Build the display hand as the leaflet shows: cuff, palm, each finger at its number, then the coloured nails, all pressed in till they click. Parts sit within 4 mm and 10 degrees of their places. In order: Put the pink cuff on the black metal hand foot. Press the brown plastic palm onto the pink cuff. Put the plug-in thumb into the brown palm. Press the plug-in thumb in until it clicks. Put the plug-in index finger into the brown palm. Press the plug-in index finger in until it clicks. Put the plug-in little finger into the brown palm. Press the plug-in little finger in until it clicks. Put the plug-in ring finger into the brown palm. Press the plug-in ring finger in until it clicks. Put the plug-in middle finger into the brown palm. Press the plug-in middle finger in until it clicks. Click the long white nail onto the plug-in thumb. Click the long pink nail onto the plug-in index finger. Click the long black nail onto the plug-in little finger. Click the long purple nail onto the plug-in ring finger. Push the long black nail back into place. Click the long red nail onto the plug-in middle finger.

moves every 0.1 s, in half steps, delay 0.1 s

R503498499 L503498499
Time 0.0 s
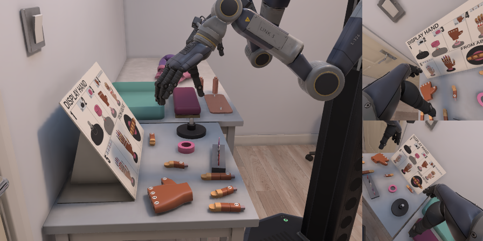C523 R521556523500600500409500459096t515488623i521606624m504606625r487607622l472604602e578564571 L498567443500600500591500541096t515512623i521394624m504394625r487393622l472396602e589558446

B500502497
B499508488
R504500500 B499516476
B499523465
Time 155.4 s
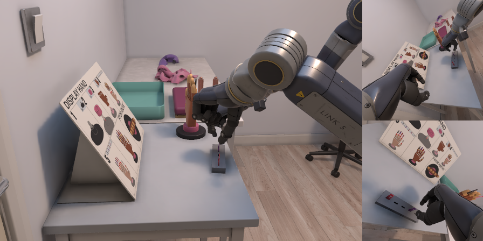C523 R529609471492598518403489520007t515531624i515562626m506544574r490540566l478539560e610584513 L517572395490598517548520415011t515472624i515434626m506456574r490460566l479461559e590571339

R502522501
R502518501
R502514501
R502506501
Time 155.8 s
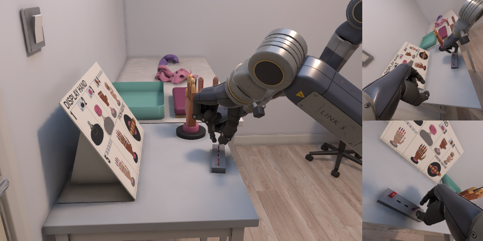C523 R529614471492598517403488520007t515531624i515562626m506544574r490540566l478539560e612585513 L517572395490598517548520415011t515472624i515434626m506456574r490460566l479461559e590571339

hold
hold
Rt500504500i501494500
hold
Ri501493499
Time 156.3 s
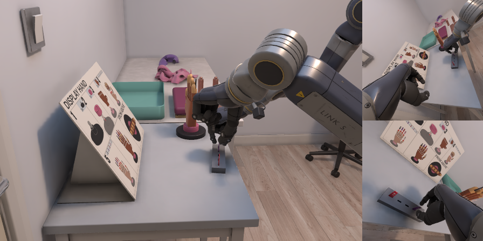C523 R529614471492598517403488520003t516533624i516558626m506544574r490540566l478539560e612585513 L517572395490598517548520415011t515472624i515434626m506456574r490460566l479461559e590571339

Rt500504500i501493499
Rt499504500
Rt499504500i500496500
Rt500504500
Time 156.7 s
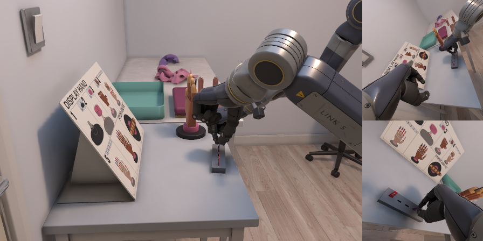C523 R529614471492598517403488520000t515537624i517552625m506544574r490540566l478539560e612585513 L517572395490598517548520415011t515472624i515434626m506456574r490460566l479461559e590571339

Rt500505500
Rt501503499i501496499
Rt501507497i502492496m500500497r500500498l501500498
Rt501509496i502487495r500500497
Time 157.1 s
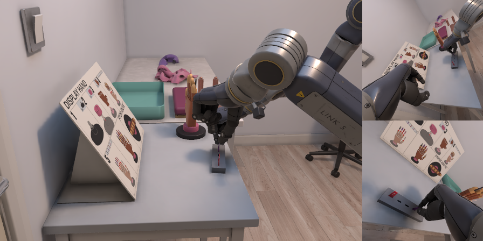C523 R529614471492598517403488520000t515539624i517551626m506544574r490540566l479539559e612585513 L517572395490598517548520415011t515472624i515434626m506456574r490460566l479461559e590571339

Rt501510496i502489495m500500497l501500497
Rt501511496i501490496m500500497r500500497
Rm500500497r500500497l501500497
R502494501m500500497
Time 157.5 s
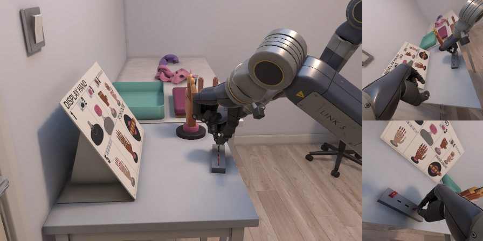C523 R529614471492598517403488520000t515539624i517550625m506544570r490540562l479539556e612585513 L517572395490598517548520415011t515472624i515434626m506456574r490460566l479461559e590571339

R502490501m500500497r500500497l500500498
R504488501t502510497m500500497l500500498
R504488501
R500482506m500500497r500501498l500501498
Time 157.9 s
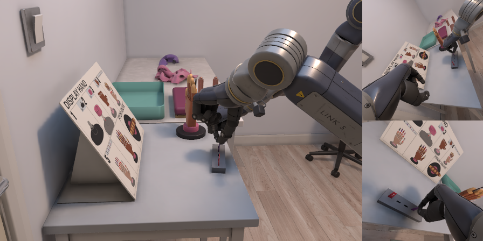C523 R529612471492598517403488520000t515539624i517550625m506544566r490540559l479539554e612585513 L517572395490598517548520415011t515472624i515434626m506456574r490460566l479461559e590571339

R498472512500498500500
R496454522500496500500e484488520
R496436535500494500500m500501498r499501498l500501499e479482528
R491424546501492498500e477478532
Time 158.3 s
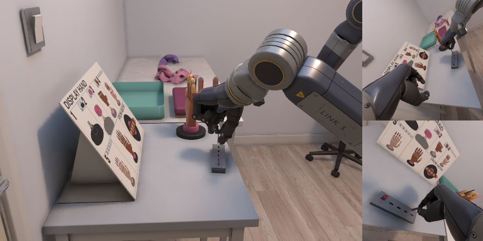C523 R528602476491598517402488517000t515539624i517550625m506544564r490541557l479541552e608583517 L517572395490598517549520415011t515472624i515434626m506456574r490460566l479461559e590571339

R489418553501490498500e477472534
R488416555500490500500r500502499l500501499e475468538
R487416557500490500500
R485416558501490498500
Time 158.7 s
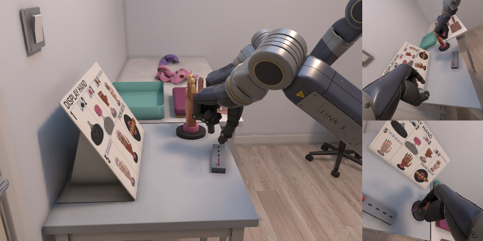C523 R525586486491598517401489510000t515539624i517550625m506545563r490542556l478542551e605578523 L517572395490598517548520415011t515472624i515434626m506456574r490460566l479461559e590571339

R482418559502492501500
R479422563502492501500
R476426564500490500500
R471438562500492500500
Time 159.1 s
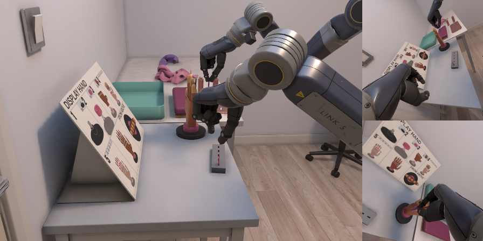C523 R520566501490598517401489502000t515539624i517550625m506545563r490543556l478542551e598567533 L517572395490598517548520415011t515472624i515434626m506456574r490460566l479461559e590571339

R463456554500492500500e483458528
R463476542500494500500
R474494524500496500500
R486502510
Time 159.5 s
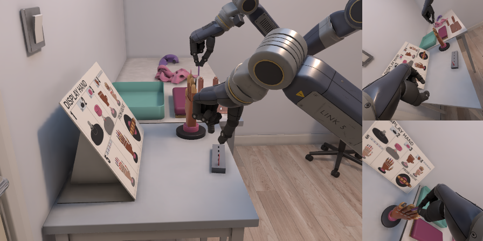C523 R512561510490598516401490497000t515539624i517550625m506545563r490543556l478542551e595561537 L517572395490598517548520415011t515472624i515434626m506456574r490460566l479461559e590571339

hold
R502500501
R502500501
hold
R500502500
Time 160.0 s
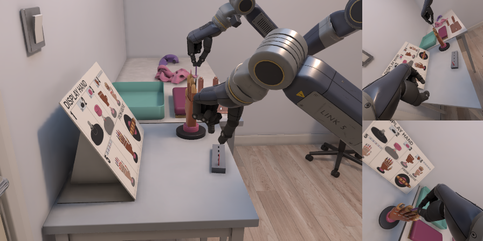C523 R511561511490598517401490497000t515539624i517550625m506545563r490543556l478542551e595561537 L517572395490598517548520415011t515472624i515434626m506456574r490460566l479461559e590571339

R498504499502504501500
R496508499
R496512499502504501500
R498512499
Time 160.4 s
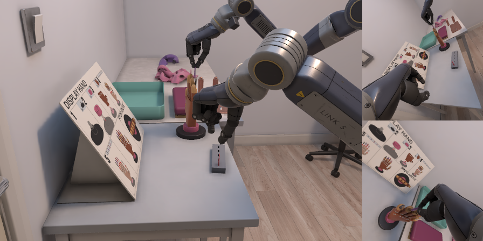C523 R510563511490598518401490500000t515539624i517550625m506545563r490543556l478542551e595561536 L517572395490598517548520415011t515472624i515434626m506456574r490460566l479461559e590571339

R498510499
R497508501
R500508500
R502508501
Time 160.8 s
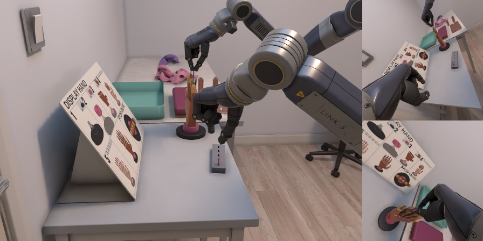C523 R509565510490598518401490500000t515539624i517550625m506545563r490543556l478542551e595562535 L517572395490598517548520415011t515472624i515434626m506456574r490460566l479461559e590571339

R504508501
R504506501
R504504501
R502504501
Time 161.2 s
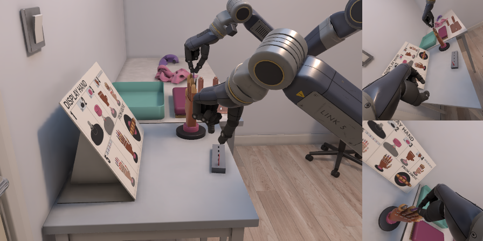C523 R510567511490598518401489500000t515539624i517550625m506545563r490543556l478542551e596563535 L517572395490598517548520415011t515472624i515434626m506456574r490460566l479461559e590571339

hold
hold
hold
R504502501500502500500t503513496i502489496
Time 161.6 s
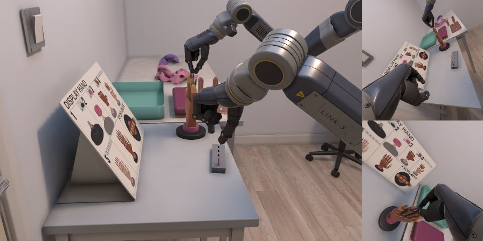C523 R510567510490598518401490500000t515539624i517550625m506545563r490543556l478542551e596563535 L517572395490598517548520415011t515472624i515434626m506456574r490460566l479461559e590571339

R504504501
R504506501500502500500i502488495
R504508501500504500500i502487495
R504510500
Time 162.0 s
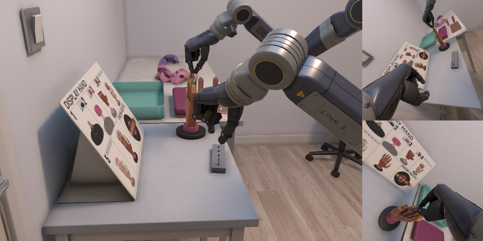C523 R510567511490598518401489502000t515540624i517551625m506545562r490543556l478542551e596564535 L517572395490598517548520415011t515472624i515434626m506456574r490460566l479461559e590571339

R503512499
R502512501
R502514501
R504514501
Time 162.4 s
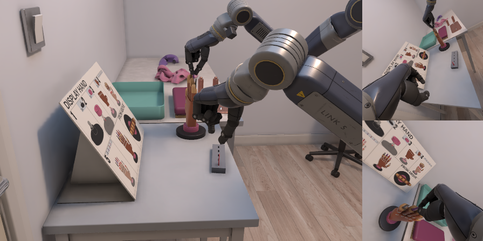C523 R510569510490598519401489503000t515540624i517551625m506545562r490543556l478542551e597565534 L517572395490598517548520415011t515472624i515434626m506456574r490460566l479461559e590571339

R504510501
R502508501
R502508501
hold
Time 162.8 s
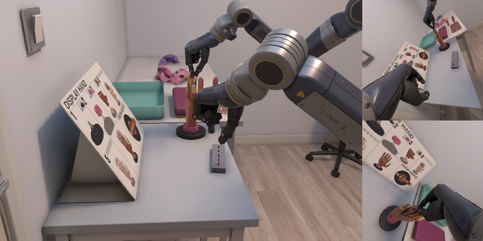C523 R510569510490598519401489503000t514540624i517551625m506545562r490543556l478542551e597565534 L517572395490598517548520415011t515472624i515434626m506456574r490460566l479461559e590571339

R502506501
R502502501
R504500501
R504500501
hold
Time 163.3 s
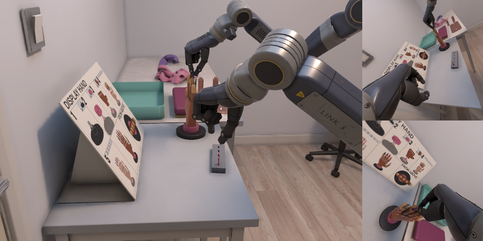C523 R510569510490598519401489503000t515540624i517551625m506545562r490543556l478542551e597565534 L517572395490598517548520415011t515472624i515434626m506456574r490460566l479461559e590571339

hold
Rt501506498i501493498
R502500501t499500500i500499500
Rt500498500i500501500
Rt500497500i499503500
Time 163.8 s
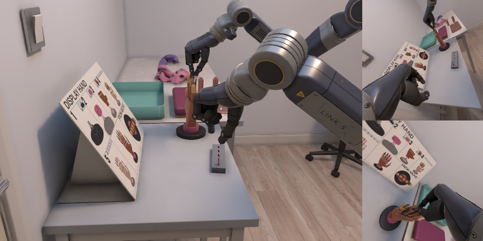C523 R510569510490598519401489503000t514539624i517552626m506545562r490543556l478542551e597565534 L517572395490598517548520415011t515472624i515434626m506456574r490460566l479461559e590571339

Rt501497500i500504500
Rt501492500i499510500m500500502r500499502l500499501
Rt501494500m500497504r500497503l501497503
Rt500496500m500500505r500498506l500499504
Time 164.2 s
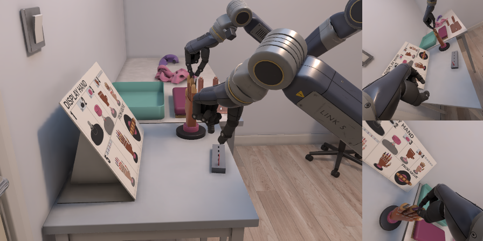C523 R510569511490598518401490503003t515534624i516558625m506545563r490542557l478542551e597565534 L517572395490598517548520415011t515472624i515434626m506456574r490460566l479461559e590571339

Rm500498506r500499504l501498504
Rm500500507r500500503l501499506
Rm500500506r500500502l501499504
Rr500500502
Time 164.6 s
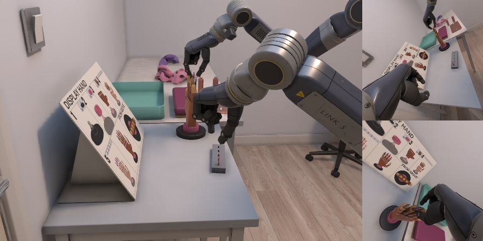C523 R510569511490598518401490503006t515531624i516562626m506543571r490540562l479539557e597565534 L517572395490598517548520415011t515472624i515434626m506456574r490460566l479461559e590571339

R502496501r500500502l500500501
Rm500500501r500500502l500500501
R502496501r500500502
R504496501r500500502
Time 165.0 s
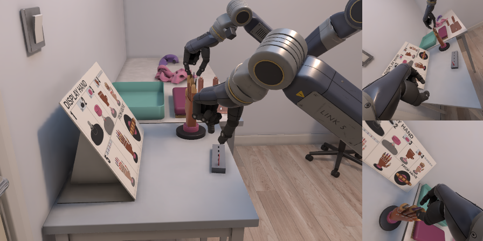C523 R510569511490598518401489503007t515531624i516562626m506543574r490540564l479539559e596564534 L517572395490598517548520415011t515472624i515434626m506456574r490460566l479461559e590571339

R504490500
R506480500502498501500
R507474494504494501500
R509476486510490502500
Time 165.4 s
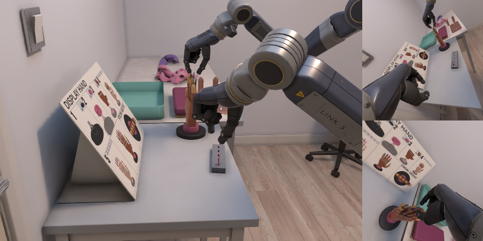C523 R510566510490598519401489501007t515531624i516562626m506543574r490540566l479539559e595563535 L517572395490598517548520415011t515472624i515434626m506456574r490460566l479461559e590571339

R511486476515486501500
R509502465516482502500e495492502
R506510466515482501500
R507510477510488502500
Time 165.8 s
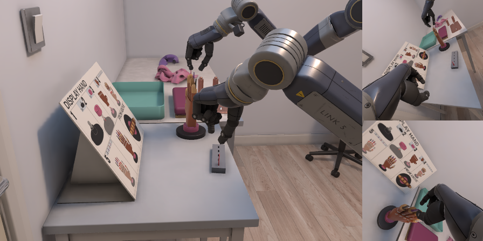C523 R512564505486595528401489489007t515531624i516562626m506543574r490540566l479539559e594561535 L517572395490598517548520415011t515472624i515434626m506456574r490460566l479461559e590571339

R505508487506494500500
hold
hold
hold
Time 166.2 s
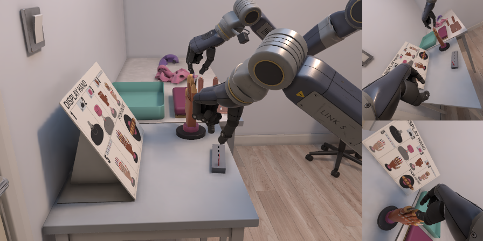C523 R512565502485594532402489484007t515531624i516562626m506543574r490540566l479539559e594561535 L517572395490598517548520415011t515472624i515434626m506456574r490460566l479461559e590571339

R503506499
R501512496499500502500
R503518499
R502518501
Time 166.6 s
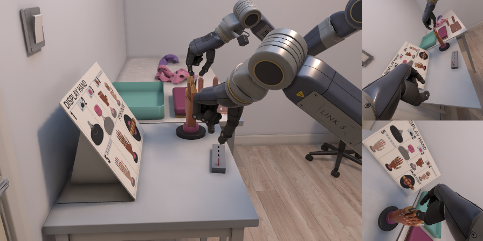C523 R512567502484594531402489484007t515531624i516562626m506543574r490540566l479539559e594562534 L517572395490598517548520415011t515472624i515434626m506456574r490460566l479461559e590571339

R502518501500498500500
R501516503
R503512503
R503508503
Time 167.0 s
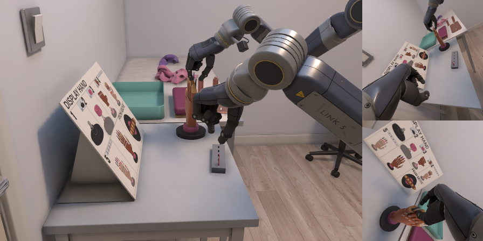C523 R512572502484594531402489483007t515531624i516562626m506543574r490540566l479539559e597565534 L517572395490598517548520415011t515472624i515434626m506456574r490460566l479461559e590571339

hold
hold
R502500501
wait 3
Rt500505500i500494500
hold
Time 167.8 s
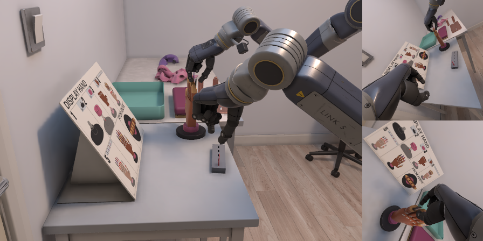C523 R512572502484594531402489483007t515531624i516562626m506543574r490540566l479539559e598566534 L517572395490598517548520415011t515472624i515434626m506456574r490460566l479461559e590571339

Rt500505500i500494500
Rt500504500i501494500
Rt500504500i501494500
Rt500504500
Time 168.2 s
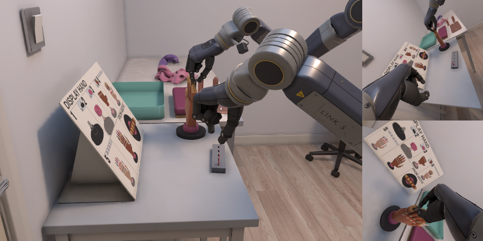C523 R512572502484594531402489483000t515537624i516555626m506543574r490540566l479539559e598566534 L517572395490598517548520415011t515472624i515434626m506456574r490460566l479461559e590571339

Rt500505500i500496499
Rt500501499i500497499
Rt501506498i501493498m500500499r500500499l500500499
Rt501509496i502488496m500500497r500500497l501500497
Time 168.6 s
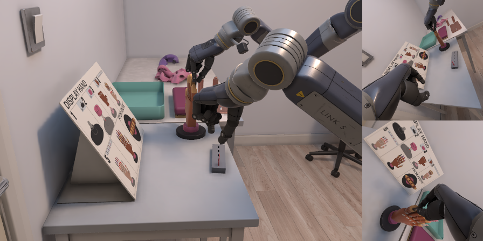C523 R512572502484594531402489483000t515539625i516552626m506543574r490540566l479539559e598566534 L517572395490598517548520415011t515472624i515434626m506456574r490460566l479461559e590571339

Rt501510496
Rt501510496m500500497r500500497
Rm500500497r500500497l501501497
R502498501498500499500t502511497m500500497
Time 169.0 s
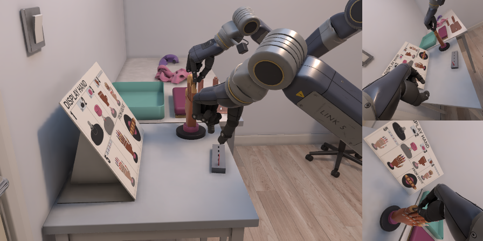C523 R511572502484594531402489483000t515539624i517550625m506543571r490540562l479539557e598566534 L517572395490598517548520415011t515472624i515434626m506456574r490460566l479461559e590571339

R501498503494502498500m500500497r500500497
R500498504493502497500m500500497r500500497l500500498
R502498507489502496500
R501498509485502494500m500500497r500501497l500500498
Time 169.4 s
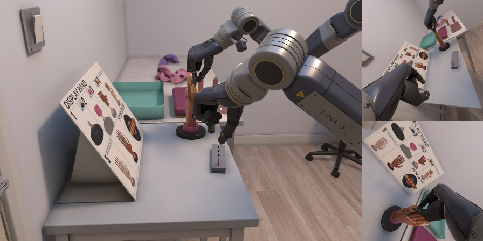C523 R511572503486595527402490485000t515539624i517550625m506543567r490540559l479540553e597566534 L517572395490598517548520415011t515472624i515434626m506456574r490460566l479461559e590571339

R499498508485502494500
R500498506487502495500
R500500504491502497500i502491497m500501498r499501499l500501499
R500500504494502498500
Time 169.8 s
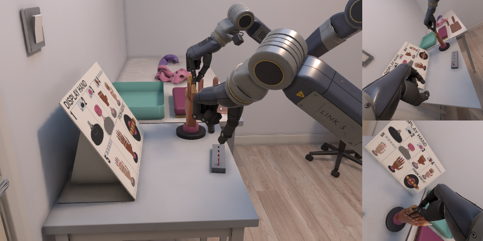C523 R511572504490598517401492487000t515539624i517550625m506543564r490541557l479540552e597565534 L517572395490598517548520415011t515472624i515434626m506456574r490460566l479461559e590571339

hold
Rm500501499r500502499l500501499
Rt501509497i500492497
Rt501506498i499496498m500500501r500501500l500501500
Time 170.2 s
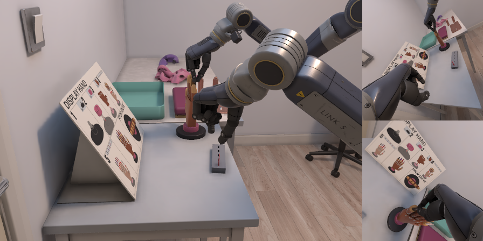C523 R511572504491598516401493488000t515539624i518550625m506545563r490543556l478541551e597565534 L517572395490598517548520415011t515472624i515434626m506456574r490460566l479461559e590571339

Rt502505498i500497499m500499503r500499502l501499502
Rt502506498m500499504r500499503l501499503
Rr500499503
Rm500500502l500500502
